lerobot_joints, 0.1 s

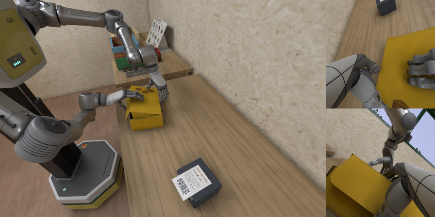R joints 51 31 -105 107 -36 -84 116, 551 8 87, 62 15 -77, 75 17 64, 104, tips 9 -7 133, 25 113 134, 6 113 135, -12 114 131. L joints 73 35 -86 89 70 -58 34, 666 62 99, -27 23 -93, -72 60 36, 103, tips 9 10 133, 24 -106 136, 7 -112 135, -11 -113 132. Torso joints 824. Base. Camera 737 -632 614, -3 74 -67, 100 -1 -6
{"right_j1.pos": 51.2, "right_j2.pos": 31.4, "right_j3.pos": -105.3, "right_j4.pos": 106.5, "right_j5.pos": -36.2, "right_j6.pos": -84.0, "right_j7.pos": 115.7, "right_grip.pos": 100, "right_thumb_x.pos": 9.2, "right_thumb_y.pos": -7.2, "right_thumb_z.pos": 132.8, "right_index_x.pos": 24.8, "right_index_y.pos": 113.0, "right_index_z.pos": 134.4, "right_middle_x.pos": 6.5, "right_middle_y.pos": 112.5, "right_middle_z.pos": 135.2, "right_ring_x.pos": -11.6, "right_ring_y.pos": 113.8, "right_ring_z.pos": 131.1, "left_j1.pos": 72.6, "left_j2.pos": 35.4, "left_j3.pos": -86.0, "left_j4.pos": 88.8, "left_j5.pos": 69.8, "left_j6.pos": -58.2, "left_j7.pos": 33.7, "left_grip.pos": 99, "left_thumb_x.pos": 8.8, "left_thumb_y.pos": 10.0, "left_thumb_z.pos": 133.0, "left_index_x.pos": 24.3, "left_index_y.pos": -106.3, "left_index_z.pos": 136.4, "left_middle_x.pos": 6.7, "left_middle_y.pos": -112.3, "left_middle_z.pos": 135.5, "left_ring_x.pos": -11.1, "left_ring_y.pos": -112.9, "left_ring_z.pos": 131.8, "t1.pos": 824.2, "forward.pos": 0.0, "left.pos": 0.0, "turn_left.pos": 0.0}

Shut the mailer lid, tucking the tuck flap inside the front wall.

{"right_j1.pos": 52.9, "right_j2.pos": 32.4, "right_j3.pos": -103.3, "right_j4.pos": 109.4, "right_j5.pos": -30.5, "right_j6.pos": -82.7, "right_j7.pos": 112.9, "right_grip.pos": 99, "right_thumb_x.pos": 9.0, "right_thumb_y.pos": -5.7, "right_thumb_z.pos": 133.6, "right_index_x.pos": 24.8, "right_index_y.pos": 113.5, "right_index_z.pos": 135.0, "right_middle_x.pos": 6.6, "right_middle_y.pos": 112.7, "right_middle_z.pos": 135.2, "right_ring_x.pos": -11.7, "right_ring_y.pos": 113.0, "right_ring_z.pos": 130.8, "left_j1.pos": 73.9, "left_j2.pos": 34.1, "left_j3.pos": -86.1, "left_j4.pos": 86.8, "left_j5.pos": 72.9, "left_j6.pos": -60.4, "left_j7.pos": 31.6, "left_grip.pos": 97, "left_thumb_x.pos": 8.9, "left_thumb_y.pos": 10.2, "left_thumb_z.pos": 133.3, "left_index_x.pos": 25.7, "left_index_y.pos": -101.1, "left_index_z.pos": 137.6, "left_middle_x.pos": 6.7, "left_middle_y.pos": -112.4, "left_middle_z.pos": 135.5, "left_ring_x.pos": -11.0, "left_ring_y.pos": -112.3, "left_ring_z.pos": 131.8, "t1.pos": 824.2, "forward.pos": 0.1, "left.pos": 0.0, "turn_left.pos": 0.0}
